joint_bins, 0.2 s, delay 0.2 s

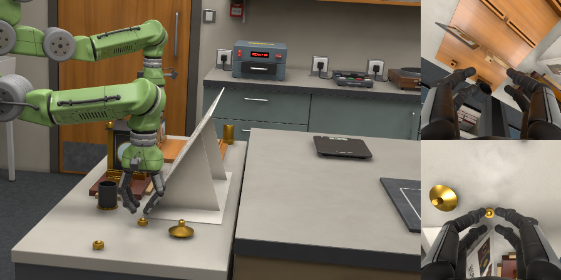R joints -2 -6 54 52 137 124 -41, 521 -179 49, 0 0 -100, -100 0 0, 14, tips 18 -15 147, 18 15 147, -18 15 146, -18 -15 147. L joints 32 -24 95 32 47 -129 137, 426 417 143, 0 0 -100, 55 -84 0, 54, tips 18 35 147, 18 -35 146, -18 -35 147, -18 35 147. Torso joints 771. Base. Camera 768 -1437 543, -7 97 -25, 99 9 6

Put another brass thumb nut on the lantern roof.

128 133 119 126 134 119 133 29 128 128 128 128 128 128 128 128 128 128 128 128 128 128 128 128 128 128 128 108 128 128 128 128 128 128 128 128 128 128 128 128 128 128 128 128
